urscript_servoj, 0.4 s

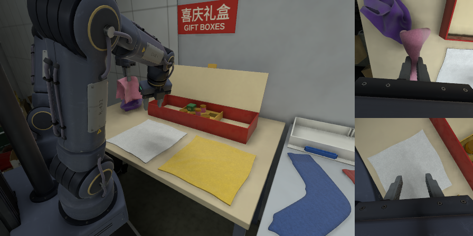R joints -16 6 6 109 5 55 -57, 385 -59 167, 12 46 -88, 97 -25 0, 49. L joints -19 20 -23 74 -13 87 8, 478 287 205, -1 0 -100, 18 -98 0, 11. Torso joints 364. Base. Camera -6 -614 433, 62 65 -44, 72 -70 -3
servoj([-0.2749, 0.1108, 0.1060, 1.9043, 0.0794, 0.9667, -1.0002]) # right
rq_move(142) # right
servoj([-0.3292, 0.3413, -0.3942, 1.2940, -0.2225, 1.5241, 0.1442]) # left
rq_move(228) # left
set_torso([0.364])
set_base([0.000, 0.000, 0.0000])

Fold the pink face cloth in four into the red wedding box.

servoj([-0.2478, 0.5421, -0.3783, 1.0225, -0.1585, 1.5826, 0.0948]) # left
rq_move(238) # left
set_base([0.000, 0.000, -0.0001])
